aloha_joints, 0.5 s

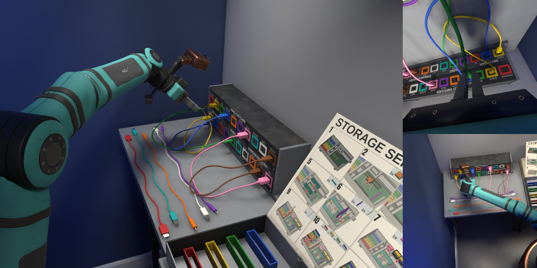R joints -2 18 79 -43 64 71, 925 -98 159, 39 -59 -71, 83 56 -1, 10. Camera -97 -401 641, 85 23 -48, 27 -96 2
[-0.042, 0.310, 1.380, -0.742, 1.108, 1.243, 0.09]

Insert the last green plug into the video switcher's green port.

[0.018, 0.384, 1.317, -0.713, 1.015, 1.162, 0.00]
